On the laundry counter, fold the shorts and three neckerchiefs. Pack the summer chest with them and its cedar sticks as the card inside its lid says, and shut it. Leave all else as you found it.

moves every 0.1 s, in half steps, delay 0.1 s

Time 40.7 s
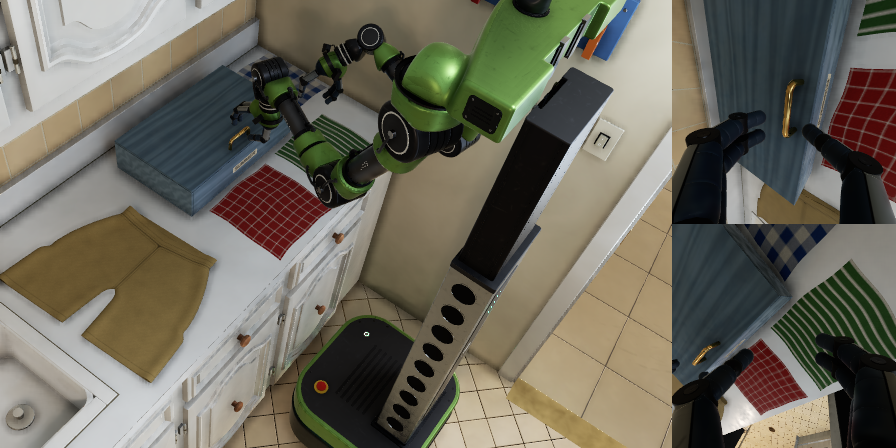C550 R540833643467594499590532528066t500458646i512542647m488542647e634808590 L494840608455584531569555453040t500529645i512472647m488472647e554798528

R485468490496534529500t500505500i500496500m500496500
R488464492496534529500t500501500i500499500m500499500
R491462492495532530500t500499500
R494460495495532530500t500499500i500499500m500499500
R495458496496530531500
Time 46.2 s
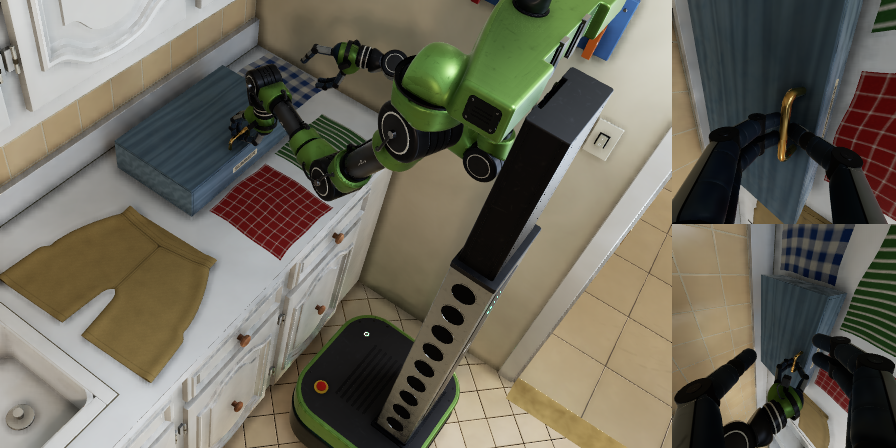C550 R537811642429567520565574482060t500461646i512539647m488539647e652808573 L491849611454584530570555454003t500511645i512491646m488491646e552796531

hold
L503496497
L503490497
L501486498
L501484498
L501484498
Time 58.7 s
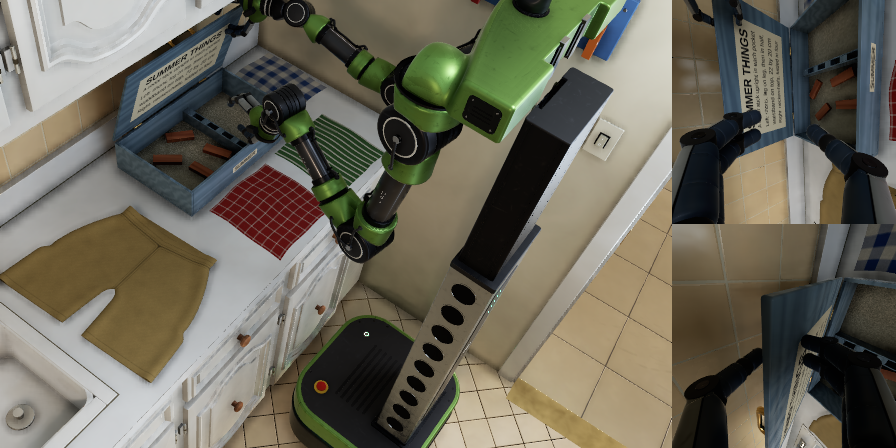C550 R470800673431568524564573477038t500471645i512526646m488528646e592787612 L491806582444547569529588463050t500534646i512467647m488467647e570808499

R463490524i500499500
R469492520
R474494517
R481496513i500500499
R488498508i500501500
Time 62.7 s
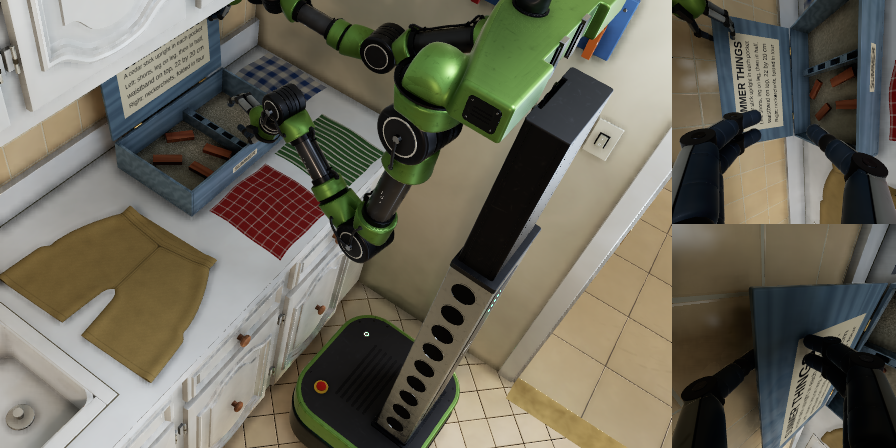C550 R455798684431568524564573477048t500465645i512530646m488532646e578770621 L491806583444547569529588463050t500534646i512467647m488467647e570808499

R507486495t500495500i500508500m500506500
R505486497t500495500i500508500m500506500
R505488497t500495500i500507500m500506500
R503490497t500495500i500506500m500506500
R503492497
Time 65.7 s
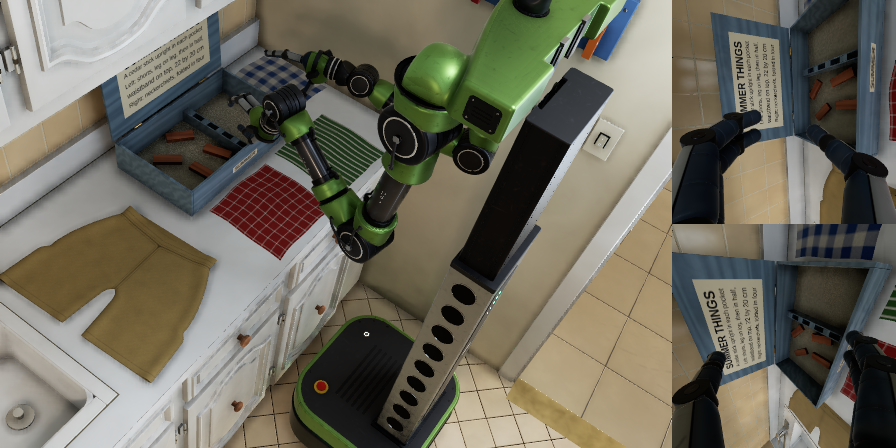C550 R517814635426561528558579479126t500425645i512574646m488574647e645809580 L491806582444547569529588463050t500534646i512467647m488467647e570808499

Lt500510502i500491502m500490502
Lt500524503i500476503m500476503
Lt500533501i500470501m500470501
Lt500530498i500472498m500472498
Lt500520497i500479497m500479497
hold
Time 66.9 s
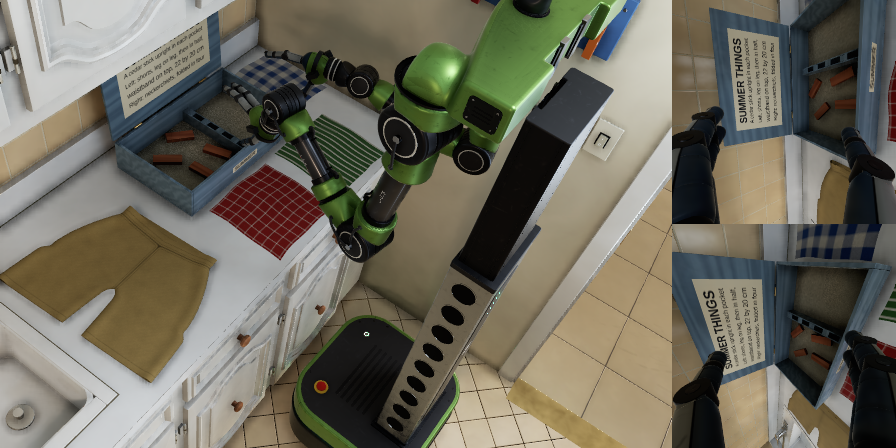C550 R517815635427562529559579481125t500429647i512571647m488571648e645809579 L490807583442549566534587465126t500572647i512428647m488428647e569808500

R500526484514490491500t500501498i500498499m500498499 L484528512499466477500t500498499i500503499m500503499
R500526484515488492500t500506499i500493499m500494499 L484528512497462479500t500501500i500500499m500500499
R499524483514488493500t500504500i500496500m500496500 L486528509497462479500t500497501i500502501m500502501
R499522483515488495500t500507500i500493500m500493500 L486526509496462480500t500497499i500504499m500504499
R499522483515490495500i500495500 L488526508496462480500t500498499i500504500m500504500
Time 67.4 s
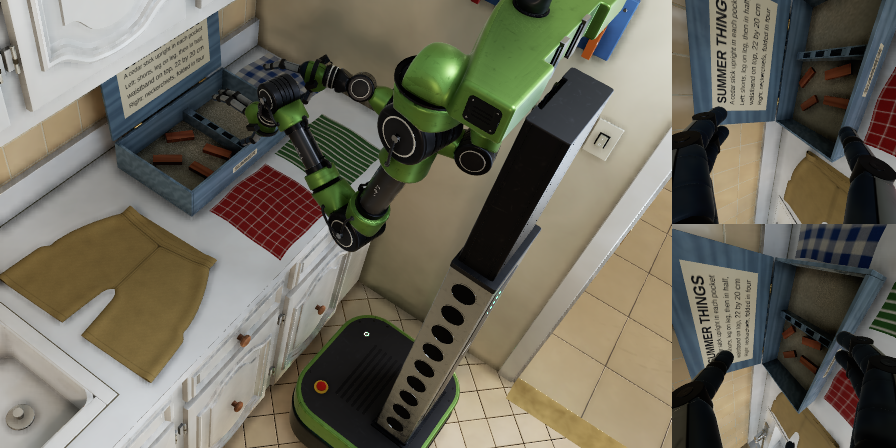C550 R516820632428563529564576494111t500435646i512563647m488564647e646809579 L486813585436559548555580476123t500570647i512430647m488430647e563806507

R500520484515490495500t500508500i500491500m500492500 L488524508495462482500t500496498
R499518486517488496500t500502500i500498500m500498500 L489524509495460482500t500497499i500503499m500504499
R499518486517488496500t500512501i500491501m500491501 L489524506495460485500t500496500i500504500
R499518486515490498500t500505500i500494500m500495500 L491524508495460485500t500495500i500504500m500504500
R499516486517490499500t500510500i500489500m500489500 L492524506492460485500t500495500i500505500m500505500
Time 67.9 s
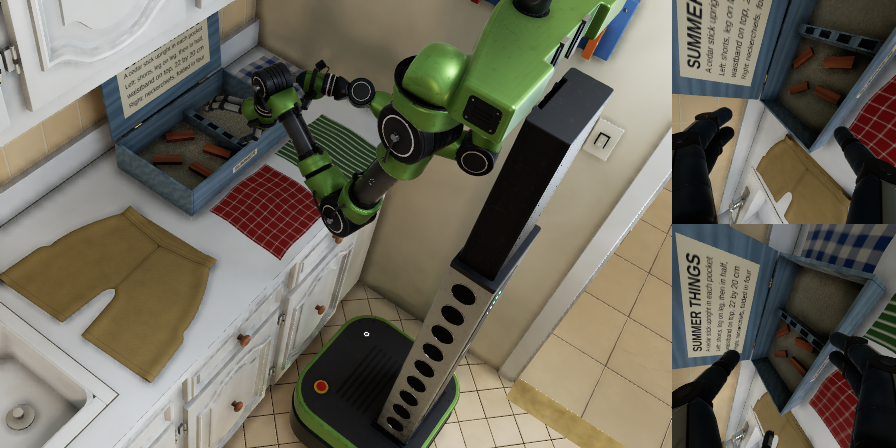C550 R516824629428562531567574509092t500445646i512555647m488555647e647809579 L483819587433570526570571492109t500564646i512438647m488438646e558804515

R499514486517490499500t500509499i500490499m500491499 L492524506492460485500t500495500m500505500
R498514487518490500500t500510499i500489499m500490499 L492524506492462485500t500495500i500508500m500505500
R499514489518492500500t500510500i500495500m500489500 L492526509491462486500t500495500i500505500m500505500
R499512489517492502500t500508500i500493500m500493500 L492528509489462485500t500492500i500508500m500505500
R499510489517492502500t500503500i500497500m500497500 L491530511488462484500t500495500i500505500m500505500
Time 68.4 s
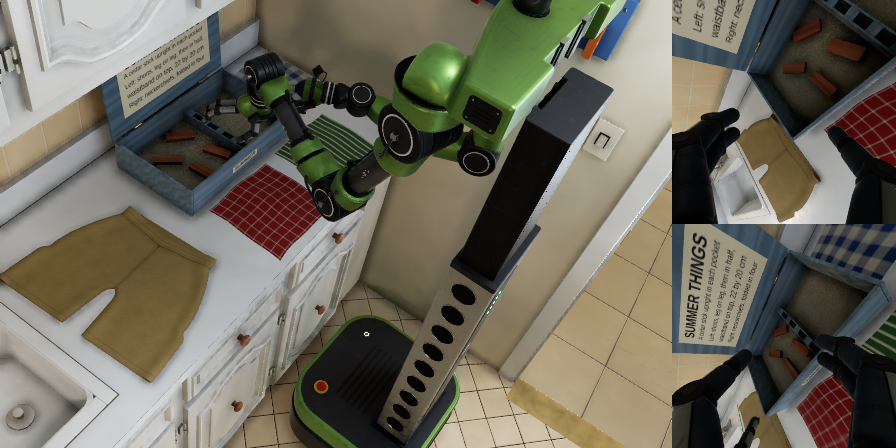C550 R515827626426558534566571523065t500459646i512542646m488541647e648809578 L481824588437578501578562510094t500556646i512445647m488445646e552799523

R499510489519492503500t500508500i500491500m500492500 L491534513486464482500t500492500i500508500m500509500
R501510490519494503500t500505500i500489500m500489500 L487540518487466481500t500495500i500505500m500505500
R502508491519496503500t500509500i500488500m500488500 L485544524490466478500t500492500i500508500m500508500
R502504494516496503500t500505500i500495500m500495500 L482546527498466475500t500495500i500505500
R501504496513498503500t500505500i500495500m500495500 L481548528505466476500t500495500i500505500m500505500
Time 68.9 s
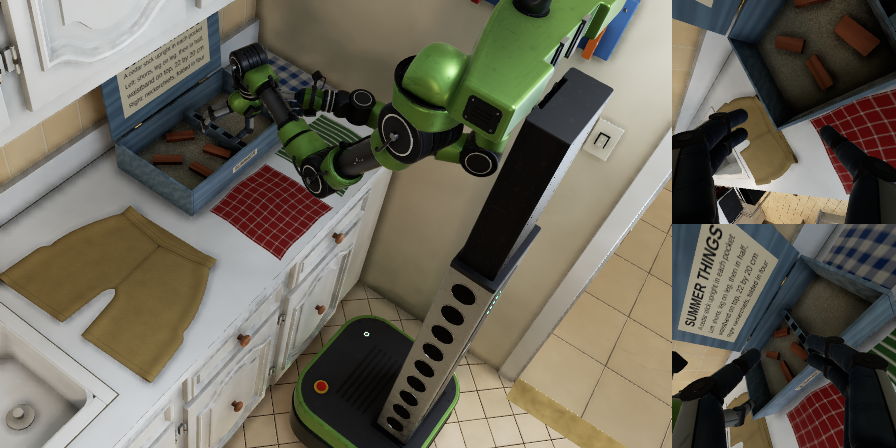C550 R515829624423551538564568536044t500468646i512529646m488529647e649809578 L478833592452585478581552527075t500547646i512455647m488454646e543791534

Rt500503499i500498499 L481548528513466476500t500495500i500505500m500505500
Rt500512497i500490498m500490498 L481546528517468478500t500495500i500505500m500505500
Rt500504499i500498500m500497499 L482540524520468477500t500495500i500505500m500505500
Rt500511497i500492499m500492498 L479536521521468479500t500495500i500505500m500505500
Rt500496501i500503501m500503501 L479534518523468480500t500495500i500505500m500505500
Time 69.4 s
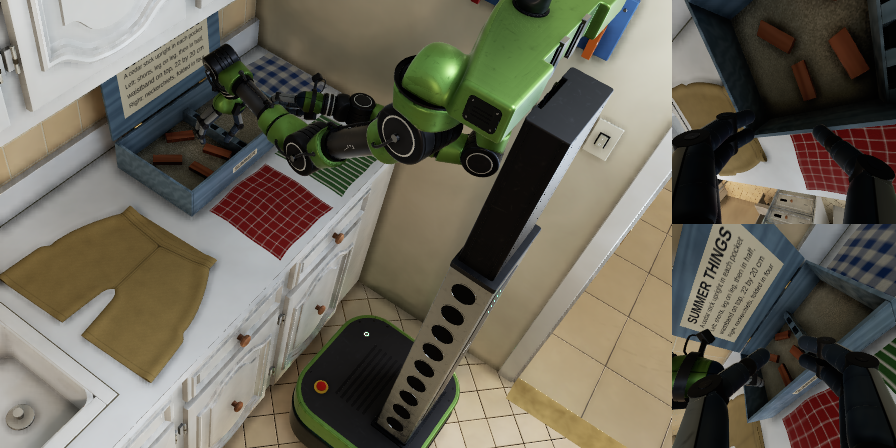C550 R515829624422549540563568539028t500477644i512523646m488522646e650809578 L474843598475594477579534551061t500540646i512462647m488461646e533782539

Rt500496502 L476532516524468481500t500495500i500505500m500505500
L475530513524468484500t500495500i500505500m500505500
L472528510524468484500t500498500i500502500m500501500
Rt500499500 L469526505523466486500t500494499i500504499m500504499
L469522502522466487500t500499500i500501500m500501500
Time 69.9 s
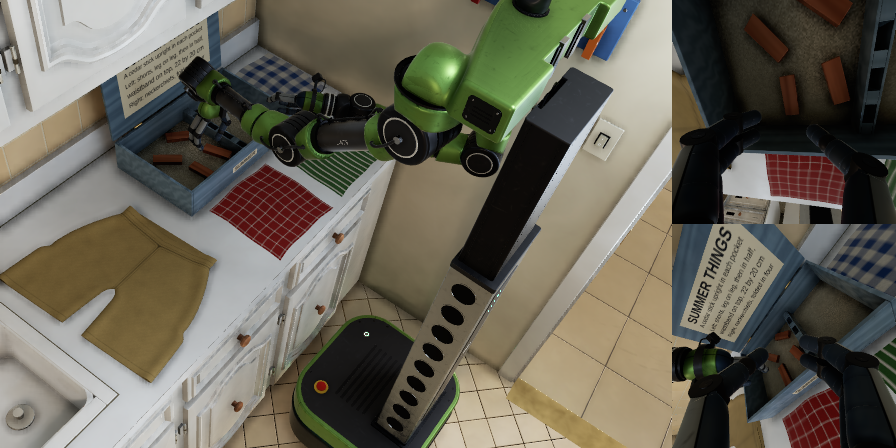C550 R515829624422549540563568539034t500474646i512525646m488525647e650809578 L469850602492599489566513574050t500534646i512467647m488466647e524776538

L472518499518470489500t500496500i500503500m500503500
L479514497514478493500t500499500
L486508498508486497500t500497500
Lt500493498i500505499m500505499
Lt500501500i500501500m500502500
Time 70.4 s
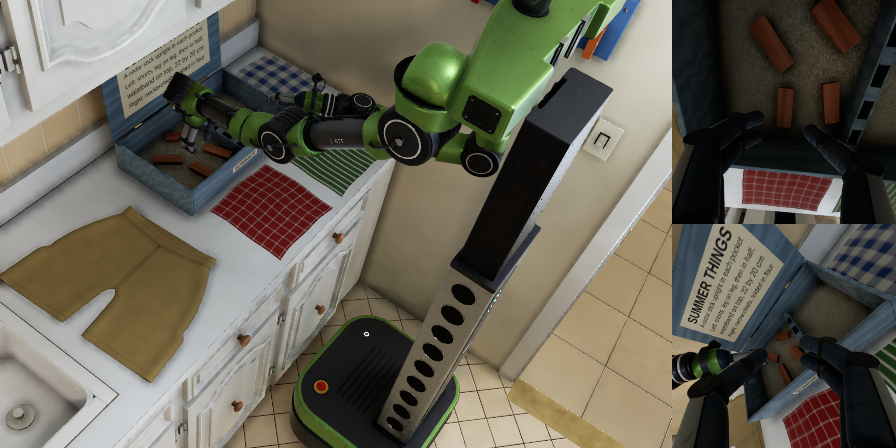C550 R515829624422549540563568539034t500473645i512525646m488525647e650809578 L464853602500600499552500586042t500529645i512470647m488469646e520774536

Lt500502500
hold
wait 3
L503502500
hold
L503502500
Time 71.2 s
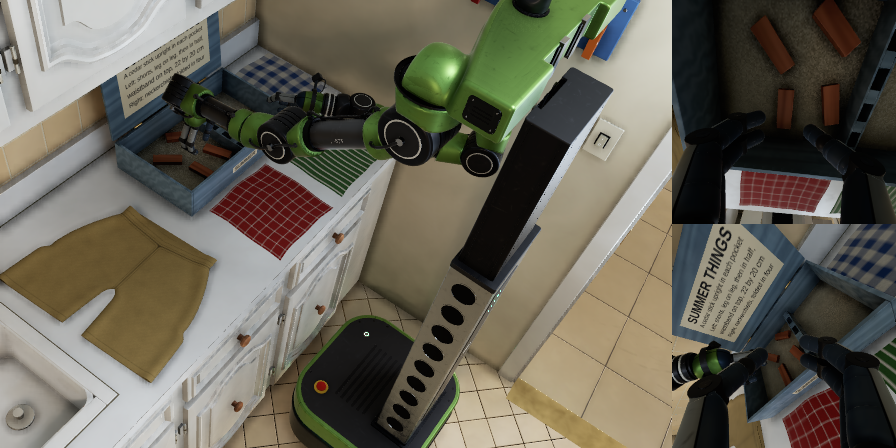C550 R515829624422549540563568539034t500473645i512525646m488525647e650809578 L464853602500600500552500586042t500530645i512472646m488471646e520774536

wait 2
R501500498
hold
Re500508500 Le501510498
Le503518497
R501500498e500518500 Le504526495
Re500522500 L501498498e504530495
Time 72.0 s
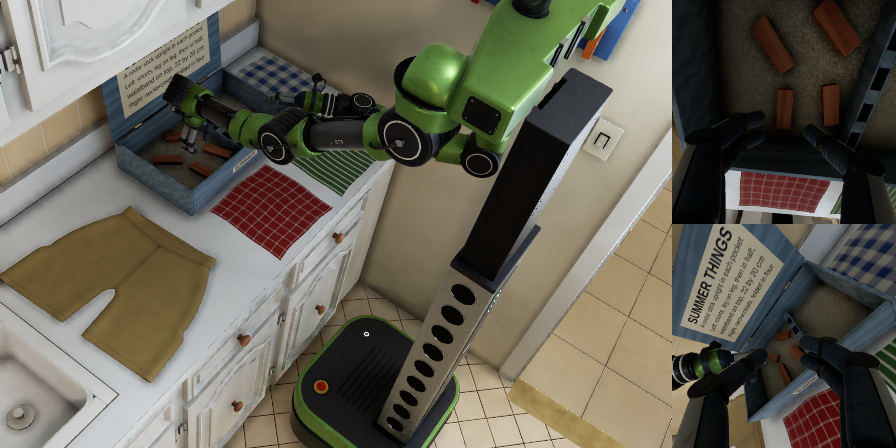C550 R515829624422549540563568539034t500473645i512525646m488525647e650810578 L464854602500600500552500586042t500530645i512472646m488471646e521777536

Re500526500 Le504534495
Re500530500 Le504538495
Re500532500 Le504540495
Re500536500 Le504544495
Re499540502 Le504546495
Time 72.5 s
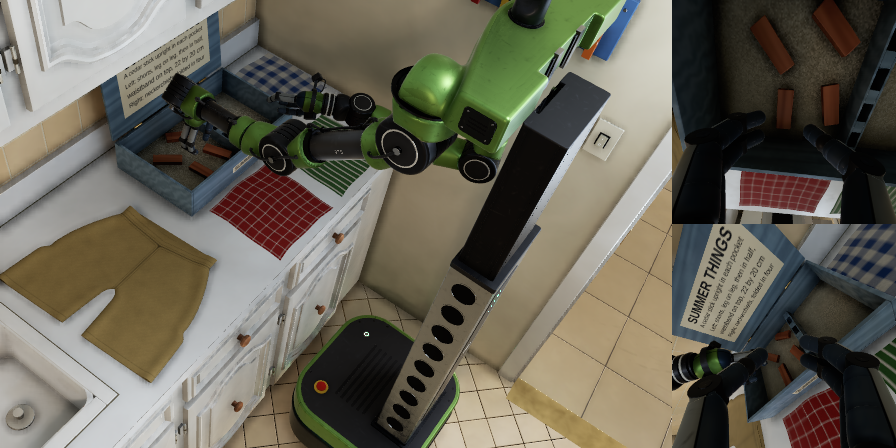C550 R515829624422549540563568539034t500473645i512525646m488525647e650817578 L464853602500600500552500586042t500530645i512472646m488471646e522785535

R503498500e497544500 Le503548497
Re496546502 Le501550498
Re495550503 Le500550500
R501500498e492552503 Le500550500
Re492552503 Le499550502
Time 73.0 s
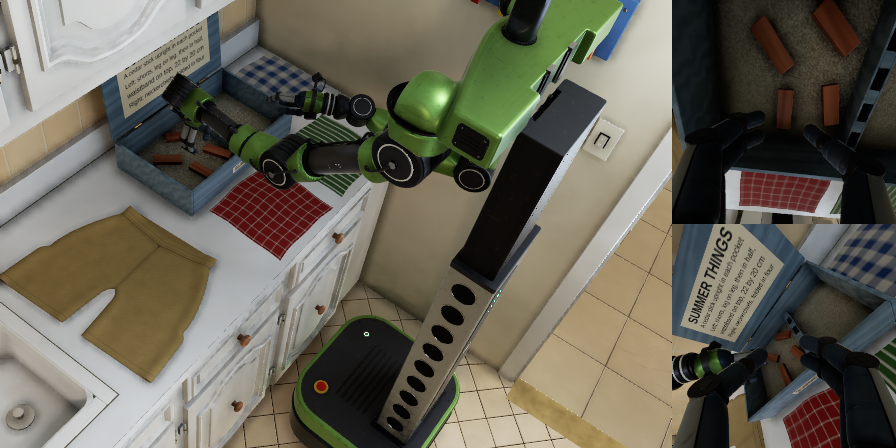C550 R515828624422549540562568539034t500473645i512525646m488525647e649827578 L464853602500600500552500586042t500530645i512472646m488471646e523796534

Re489552504 Le499548502
Re489552504 Le496546502
Re488552505 Le495544503
Re485552505 Le495544503
Re483552507 Le493544505
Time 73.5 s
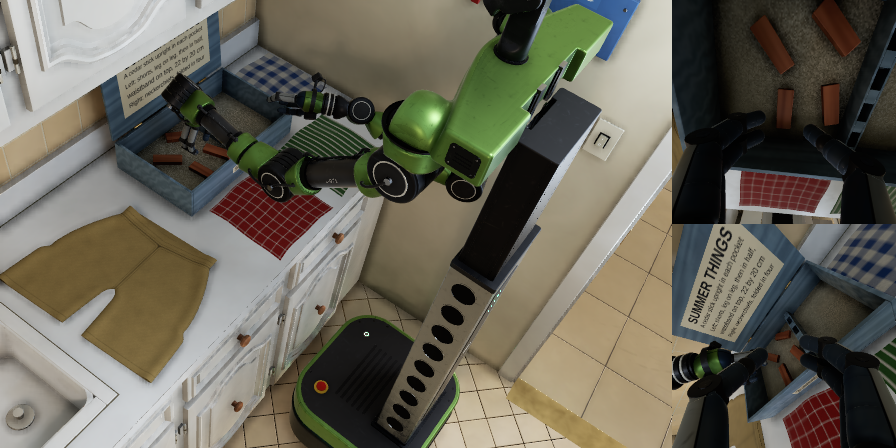C550 R515828624422549540562568539034t500473645i512525646m488525647e646838579 L464853602500600500552500586042t500530645i512472646m488471646e523807534

Re483552507 Le493542505
Re481550507 Le493540505
Re481550507 Le492538506
Re479550508 Le492538506
Re476550509 Le492538506
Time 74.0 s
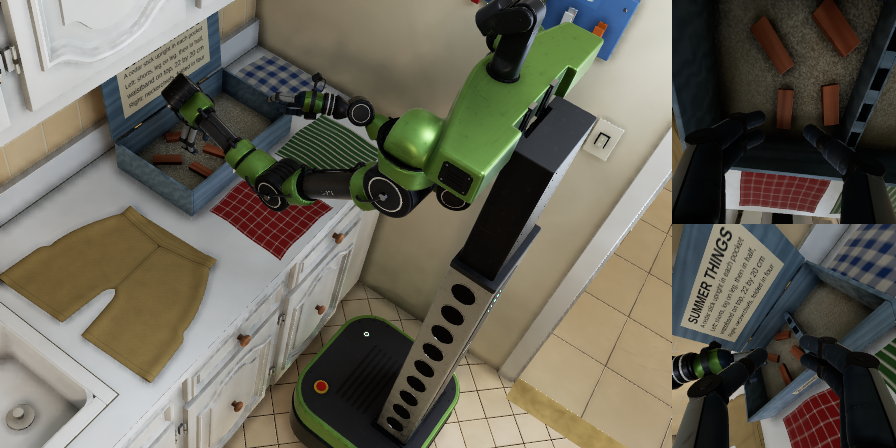C550 R515828624422549540562568539034t500473645i512525646m488525647e642850581 L464853602500600500552500586042t500530645i512472646m488471646e521816535

Re476550509 Le492538506
Re475550510 Le491536508
Re472550510 Le491536508
Re471550512 Le491536508
Re471548512 Le491534508
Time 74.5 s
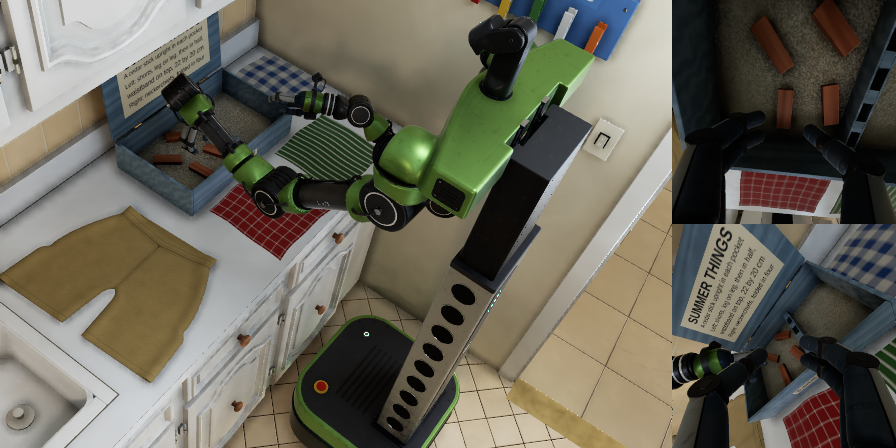C550 R515828624422549540562568539034t500473645i512525646m488525647e637861583 L464853602500600500552500586042t500530645i512472646m488471646e520825537

R501502498e472542510 Le491528508
R503502500e476534509 Le492522506
Re481528507 Le493518505
Re483522507 L503502500e495516503
Le495512503
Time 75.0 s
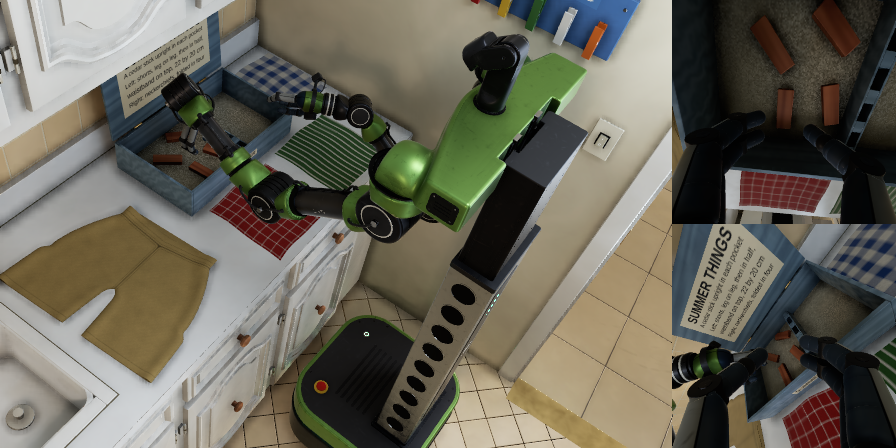C550 R515828624422549540562568539034t500473645i512525646m488525647e632868585 L464853602500600500551500586042t500530645i512472646m488471646e518830538

hold
Re492510503 L501502498e496506502
hold
hold
R501502498
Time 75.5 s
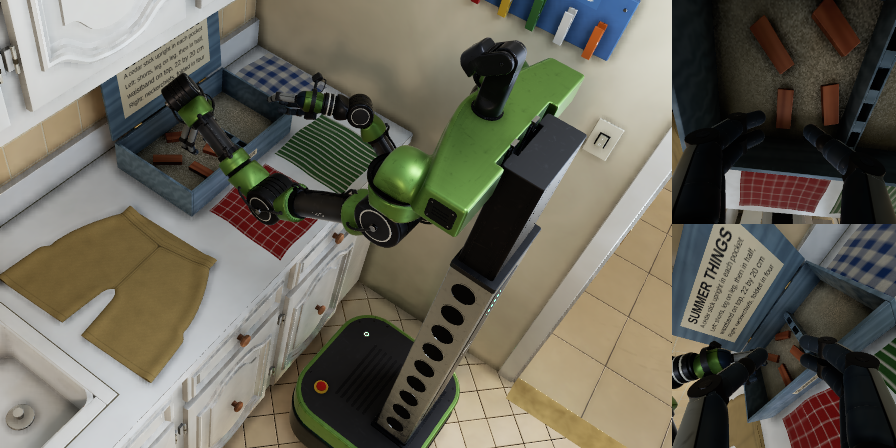C550 R515829624422549540562568539034t500473645i512525646m488525647e630870585 L464853602500600500552500586042t500530645i512472646m488471646e517832538

hold
hold
L500512500
L499526502
L496544502500498500500
L496554502
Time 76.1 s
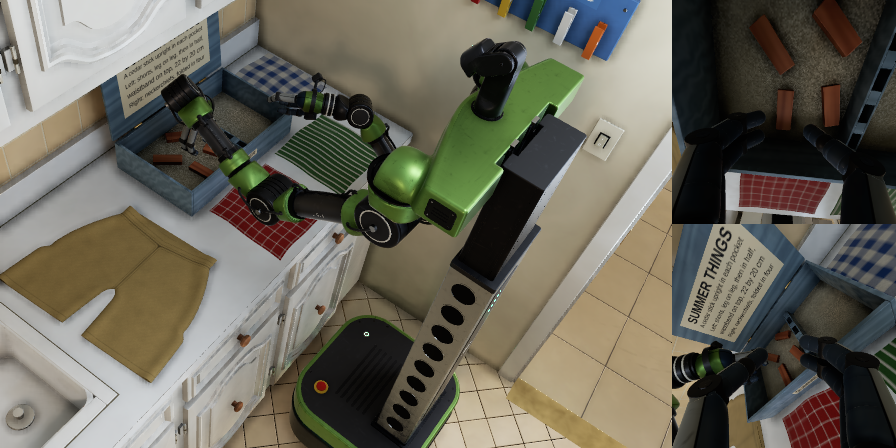C550 R515829624422549540562568539034t500473645i512525646m488525647e630870585 L463856602500600500551500586042t500530645i512472646m488471646e518832538

L496562502501496498500
L497564500502496501500
L499566502
L500564500502498501500
L503554500
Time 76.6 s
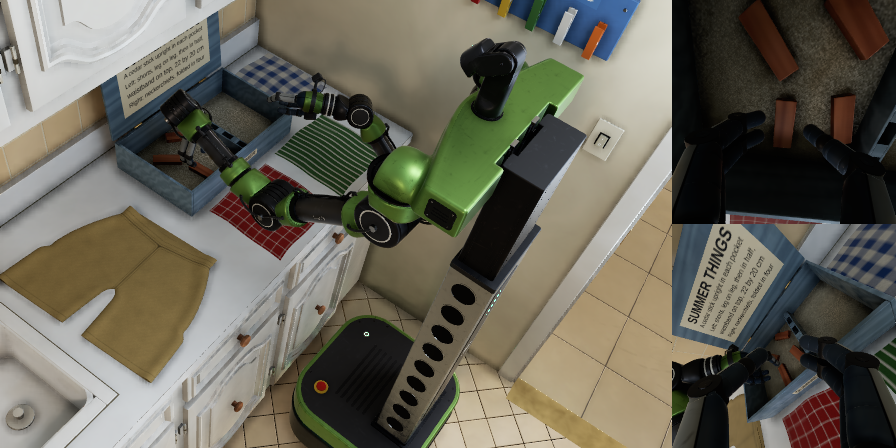C550 R515829624422549540562568539034t500473645i512525646m488525647e630870585 L462869603500600500549500587042t500530645i512472646m488471646e520836536

L501542498
hold
L501510498
hold
hold
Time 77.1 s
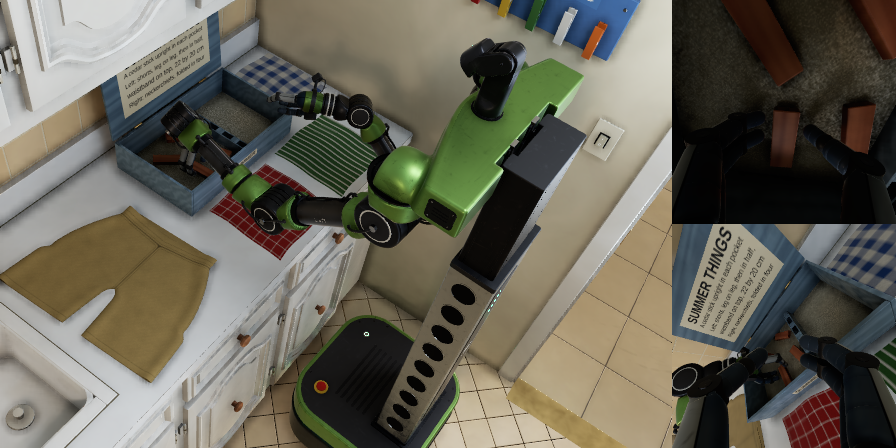C550 R515829624422549540562568539034t500473645i512525646m488525647e630870585 L462876603500600500549500587042t500530645i512472646m488471646e521837535

hold
L503502500
L503504500
L501506498
L501506498
L501506498
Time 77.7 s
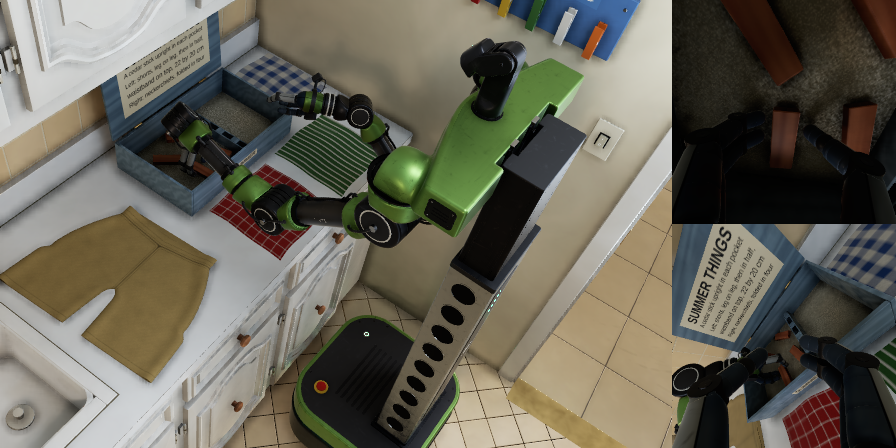C550 R515829624422549540562568539034t500473645i512525646m488525647e630870585 L462877603500600500549500587042t500530645i512472646m488471646e521837535

hold
L501506498
L501506498
L501506498
L500506500
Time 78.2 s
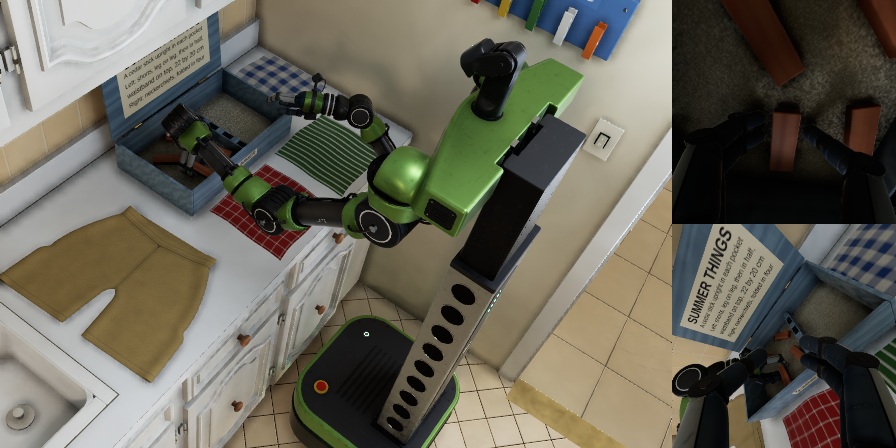C550 R515829624422549540562568539034t500473645i512525646m488525647e630870585 L462878603500600500549500587042t500530645i512472646m488471646e521838535

L503506500
L503506500
L503506500
L501508498
L501500498i500499500
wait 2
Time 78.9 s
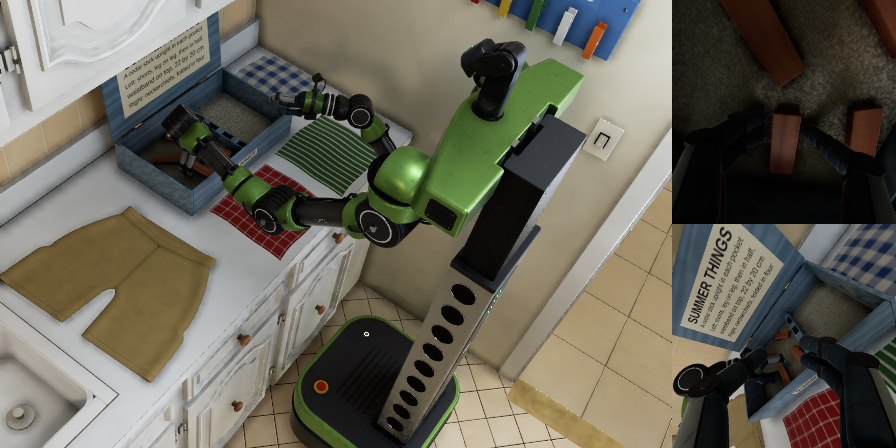C550 R515829624422549540562568539034t500473645i512525646m488525647e630870585 L462878603500600500549500587042t500530645i512471646m488471646e521838535

Li500499501m500500501
hold
hold
Lt500496501i500505500m500505500
Lt500492501i500510500m500510500
L500502500498500499500t500489500i500513499m500513499
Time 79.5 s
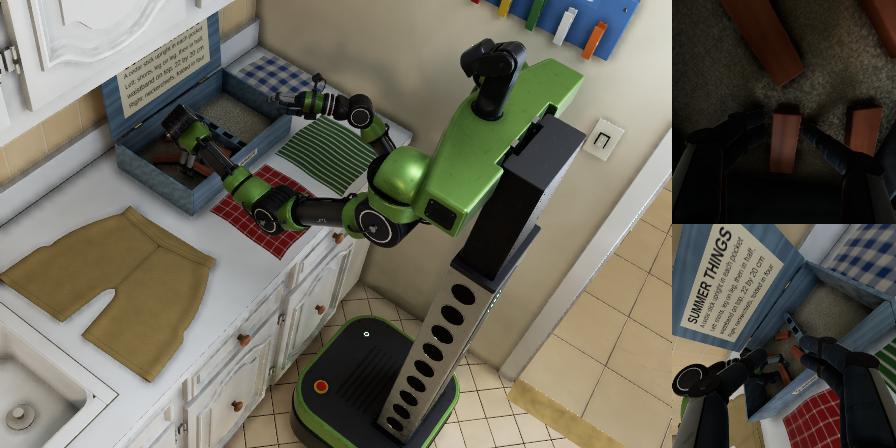C550 R515829624422549540562568539034t500473645i512525646m488525647e630870585 L462878603500600500549500587036t500527646i512474647m488474647e521838535

Lt500498499i500502499m500502499
Lt500493498i500505499m500505499
Lt500489496i500508497m500508497
Lt500486496i500511497m500511497
Lt500488496
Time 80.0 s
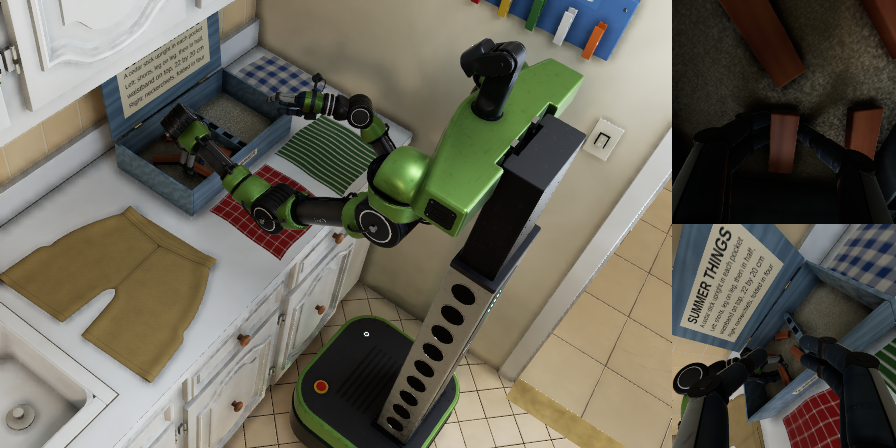C550 R515829624422549540562568539034t500473645i512525646m488525647e630870585 L462878603501600500549500587025t500521645i512479646m488479646e521837536

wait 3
L501482498
L501462498500502503500
L503434500500498500500
L507422501500494494500
L513426501502486486500
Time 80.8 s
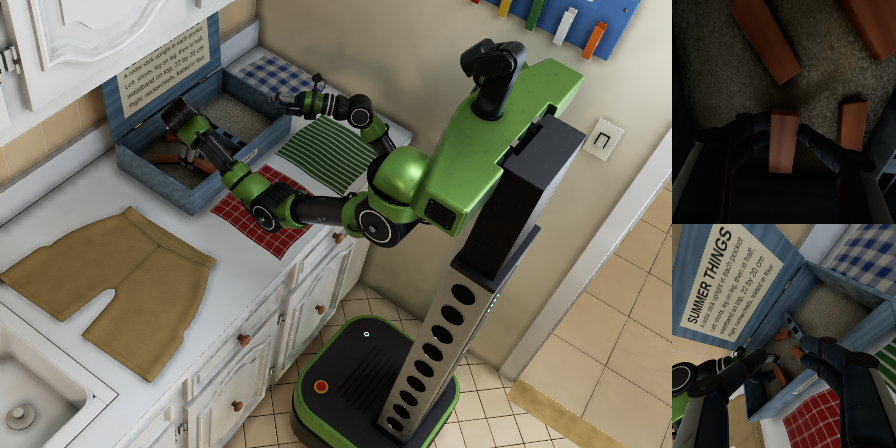C550 R515829624422549540562568539034t500473645i512525646m488525647e630870585 L463869603501600500548500588025t500521645i512479646m488479646e520835537

L516444500503478476500
L520460499505474470500
L518470500505474467500
L518472500508474467500
L514474502509474465500
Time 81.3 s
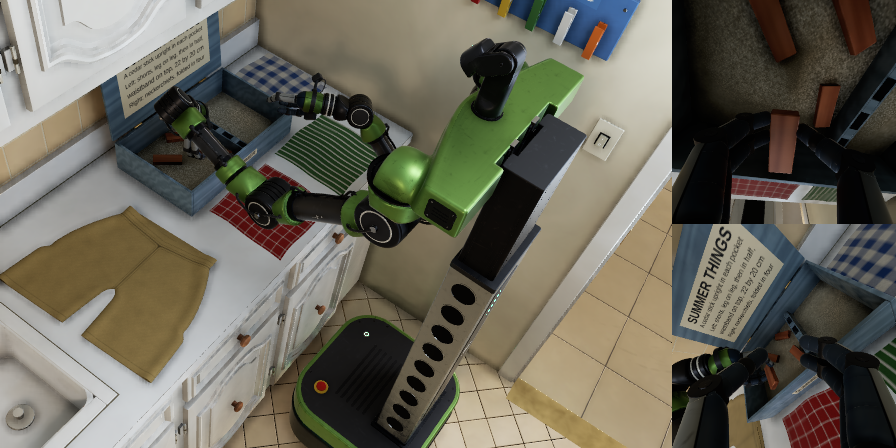C550 R515829624422549540562568539034t500473645i512525646m488525647e630870585 L467859604521598505531488595025t500521645i512479646m488479646e516832536

L511476502512476465500
R500502497 L509476502512476465500
R487504491 L509476502512476465500
R471510485498502499500m500499500 L507476504510476464500
R447514472t500501500m500499500 L505476504512478465500
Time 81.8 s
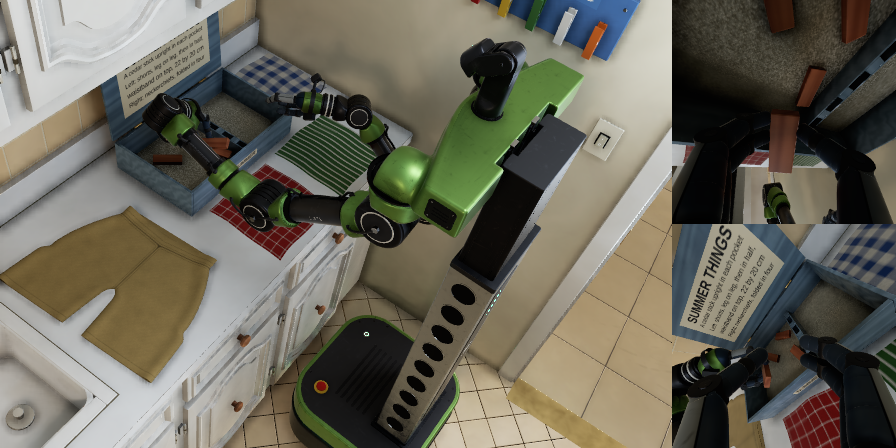C550 R512829623423549540563568539034t500473645i512525646m488525647e629870585 L469853605544588519507475597025t500521645i512479646m488479646e513832532

R431518461 L499476504512478465500
R423518451i500499500 L498476506512478465500
R424516444i500501500 L496476505512478465500
R426512438i500499500 L497480503509482471500
R431510437 L496484502507486477500
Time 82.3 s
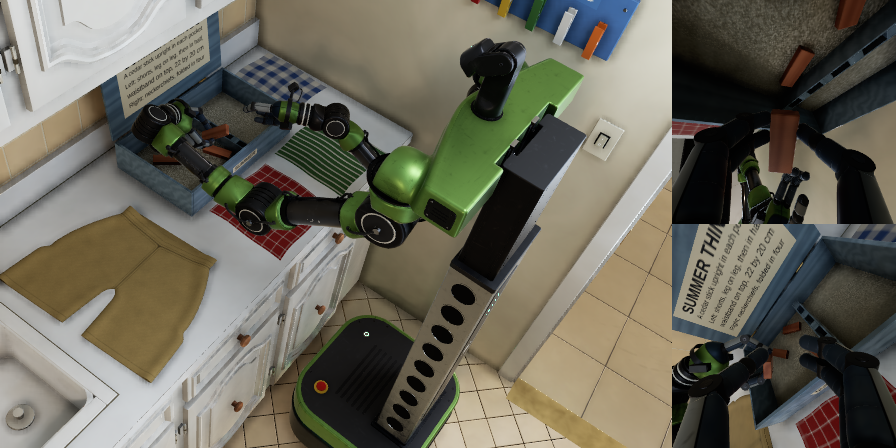C550 R496833613423550540563567538033t500474645i512525646m488524647e619868585 L469848606561572535484468593025t500521645i512479646m488479646e511831529

R444508443 L497490500505490486500
R457506455502498501500
R477504472 L503500500
hold
hold
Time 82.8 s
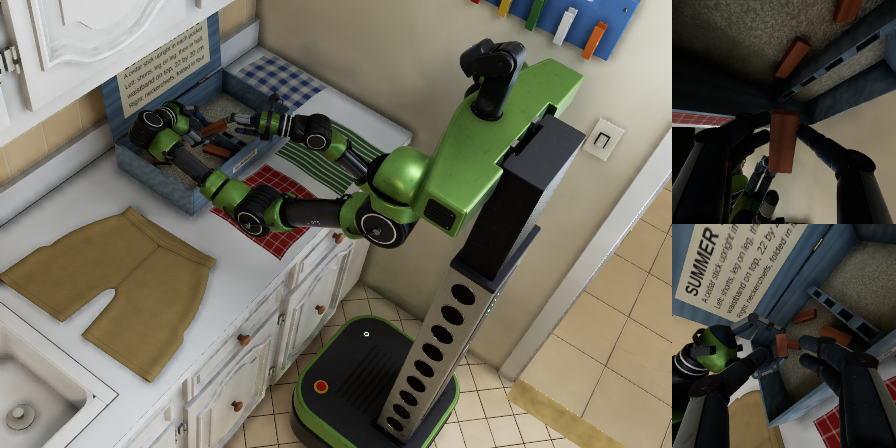C550 R487834604423549540563567539032t500474645i512524646m488524647e613866583 L468846607564567539478467592025t500521645i512479646m488479646e511832528

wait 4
R503500500
hold
hold
R499502502t500502500i500499500m500498500
R493506505t500506498i500497499m500496499
R485512505t500502500i500499500m500498500
R481518507t500506498i500496499m500495499
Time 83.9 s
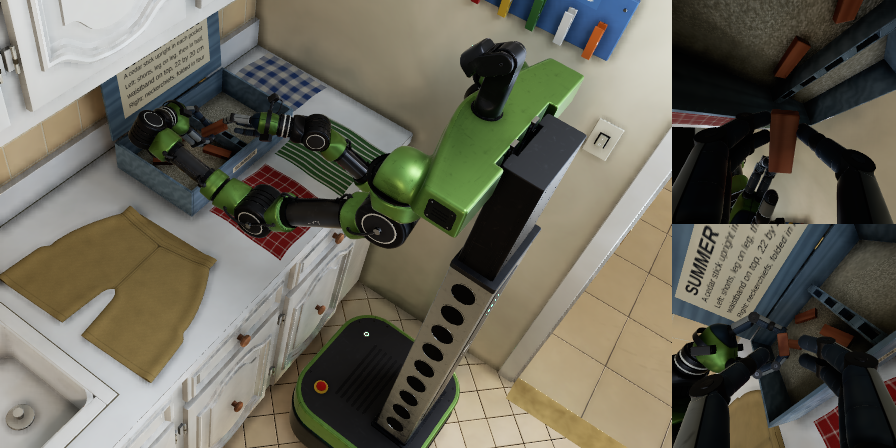C550 R486834605423549540563567539027t500477645i512523646m488522646e613866583 L468846607563567539478467592025t500521645i512479646m488479646e511832528

R478520507t500499500i500500501m500499500
R478520507t500504500i500497500m500497500
R479516506t500497502i500501501m500502501
R486514504t500498501
R493508502
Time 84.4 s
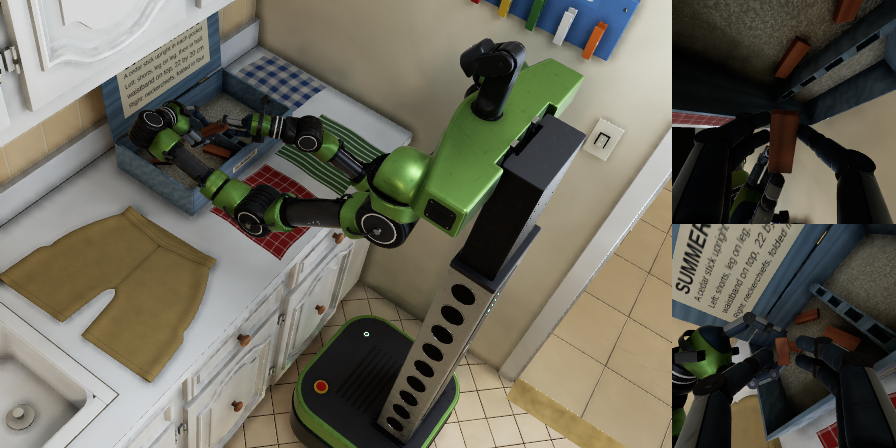C550 R481838606423549540563567539024t500479645i512521646m488520646e610865583 L468846607563567539478467592025t500521645i512479646m488479646e511832528

hold
hold
Rt500504500i500496500m500495500
R501500498i500495500
Rt500504500i500495500m500494500
Rt500505500i500495500m500494500
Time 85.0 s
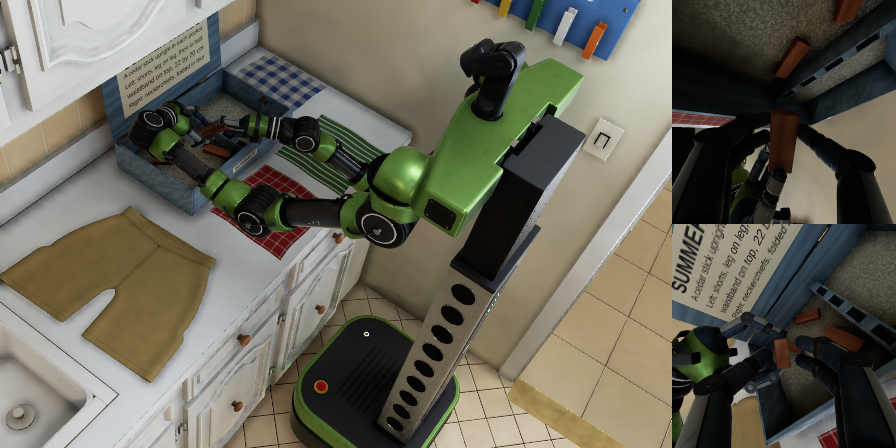C550 R480839606423549540563567539020t500480645i512519647m488518647e610865583 L468846607563567539478467592025t500521645i512479646m488479646e511832528

Ri500495500m500494500
Rt500504500i500495500m500494500
Rt500505500i500495500m500494500
Rt500499500i500495500m500499499
Rt500501500i500499500m500497499
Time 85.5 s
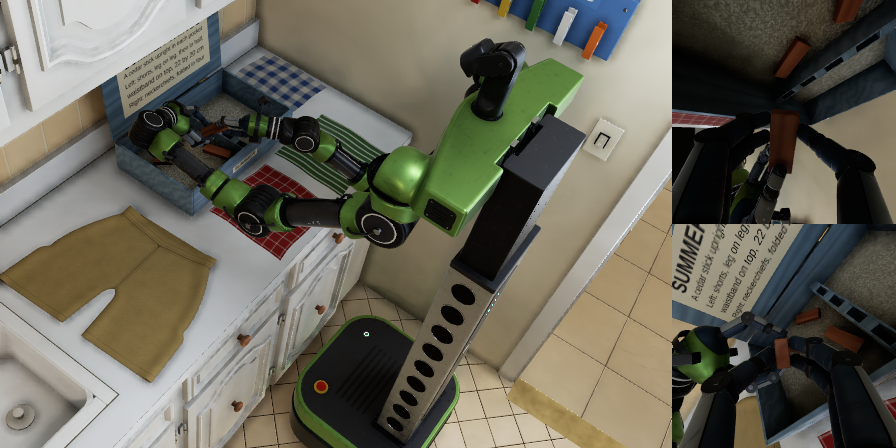C550 R480839606423549540563567539011t500484646i512513647m488513648e610865583 L468846607563567539478467592025t500521645i512479646m488479646e511832528

Rt500507497i500496498m500493497
Rt500513495i500493497m500489496
Rt500517493i500489495m500486495
Rt500515493
hold
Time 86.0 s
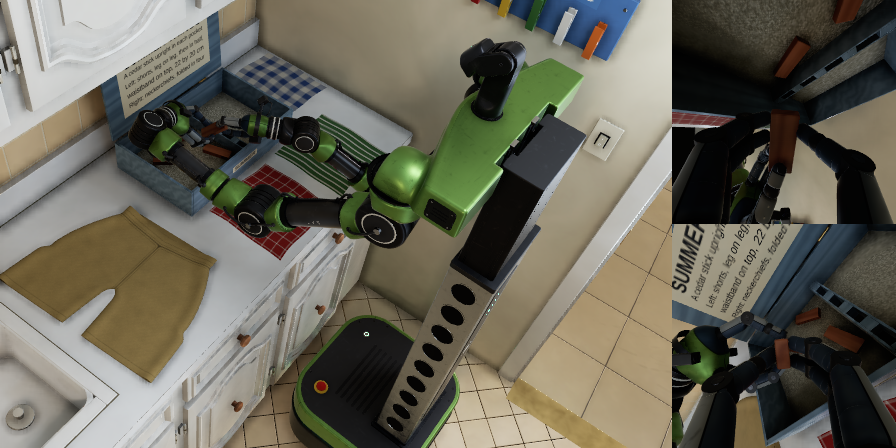C550 R480839606423549540563567539008t500486645i512512646m488512647e610865583 L468846607563567539478467592025t500521645i512479646m488479646e511832528

Rm500486494
Rt500514494
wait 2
Lt500495498i500505498m500506498
Lt500499500i500501500m500501500
Lt500501500i500498500m500498500
Lt500502500i500497500m500497500
Lt500504500i500496500m500496500
hold
Li500497500m500497500
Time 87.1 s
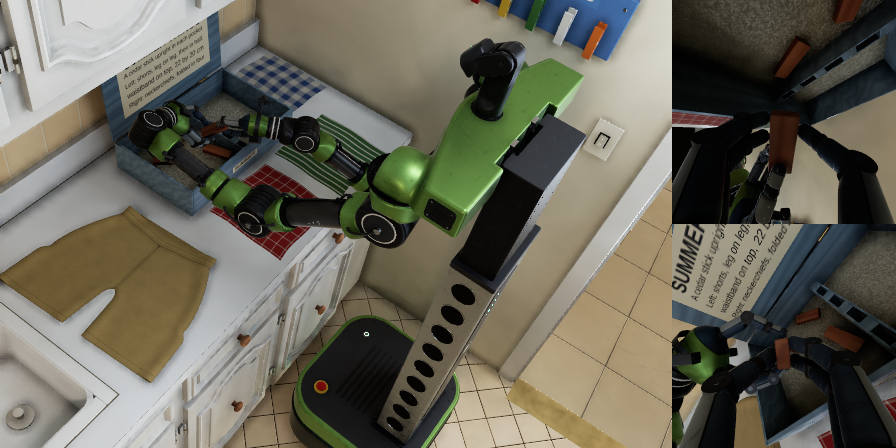C550 R480839606423549540563567539008t500486645i512512646m488512647e610865583 L468846607563567539478467592033t500526645i512475646m488475647e511832528

Lt500502500m500498500
Lt500504500i500496500m500495500
Lt500504500m500496500
Li500497500
Lt500502500
L498496496
L491488492
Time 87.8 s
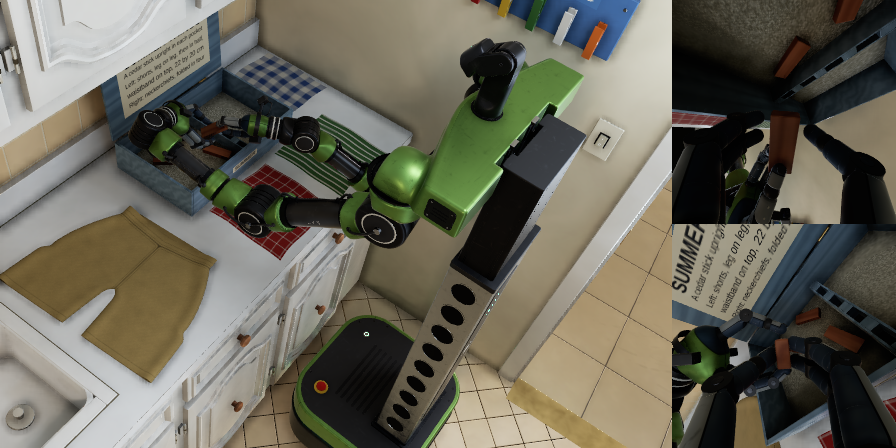C550 R480839606423549540563567539008t500486645i512512646m488512647e610865583 L468846607563567539478467592044t500531645i512470647m488470647e511832528

R505500504500498497500 L481476486
R508500509501494493500 L469466481
R513500519503490484500 L461458474
R519502527504484477500 L457454473
R523502531505480473500 L461456474
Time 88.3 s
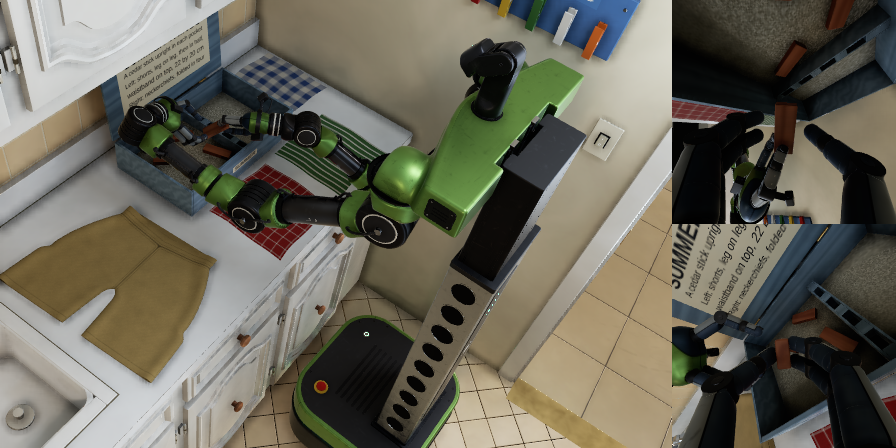C550 R482839609425555537566562543008t500486645i512512646m488512647e609865585 L461839602563567539478467592044t500531645i512470647m488470647e505825527

R523502531507478471500 L470464479
R523504531508478470500 L481476486
R522506530508480470500 L491488492
R522508527508480470500
R520510526508480470500
